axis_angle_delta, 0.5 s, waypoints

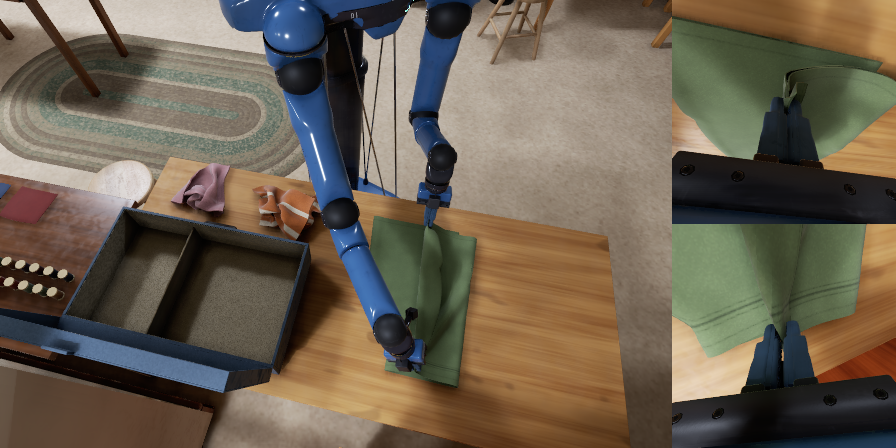R 741 -238 58, 34 25 -91, 56 72 40, 8. L 405 29 84, 32 -21 -92, 63 77 4, 4. Base. Camera 810 -495 1170, -43 22 -88, 47 88 -1

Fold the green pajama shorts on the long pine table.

right position: -0.6 -1.0 -0.9; rotation: 0.62 -0.54 0.57 2.4; gripper: 0.7
left position: -3.4 -3.9 -1.5; rotation: 0.56 0.20 0.81 2.0; gripper: 0.6
base: 0.0 0.0 0.0
